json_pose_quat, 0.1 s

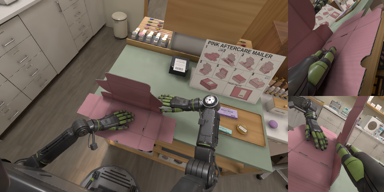R 517 -219 909, -13 31 -94, 8 95 30, 30, tips 55 104 74, 25 145 95, 5 154 102, -17 145 98, -40 123 85. L 390 21 805, 25 -23 -94, -66 67 -34, 29, tips 55 -104 74, 27 -143 97, 5 -153 102, -18 -144 98, -40 -123 85. Base. Camera 146 -167 1580, 54 13 -83, 32 -95 5
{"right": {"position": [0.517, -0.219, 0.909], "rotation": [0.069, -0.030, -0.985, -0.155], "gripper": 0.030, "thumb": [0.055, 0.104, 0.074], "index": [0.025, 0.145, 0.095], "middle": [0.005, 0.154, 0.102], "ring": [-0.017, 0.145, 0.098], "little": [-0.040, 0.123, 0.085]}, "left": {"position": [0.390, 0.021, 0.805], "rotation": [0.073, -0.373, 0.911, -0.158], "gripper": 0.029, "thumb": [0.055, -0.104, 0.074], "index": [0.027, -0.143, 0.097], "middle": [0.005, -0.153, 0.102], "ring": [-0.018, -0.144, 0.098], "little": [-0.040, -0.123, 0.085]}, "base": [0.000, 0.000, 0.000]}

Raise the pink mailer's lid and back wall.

{"right": {"position": [0.472, -0.224, 0.899], "rotation": [0.146, -0.018, -0.980, -0.131], "index": [0.029, 0.144, 0.095], "middle": [0.005, 0.153, 0.103], "ring": [-0.018, 0.145, 0.097], "little": [-0.040, 0.123, 0.084]}, "left": {"position": [0.386, 0.025, 0.788], "rotation": [0.053, -0.374, 0.918, -0.122], "gripper": 0.015, "index": [0.026, -0.134, 0.106], "middle": [0.005, -0.140, 0.115], "ring": [-0.017, -0.137, 0.105], "little": [-0.040, -0.123, 0.084]}}
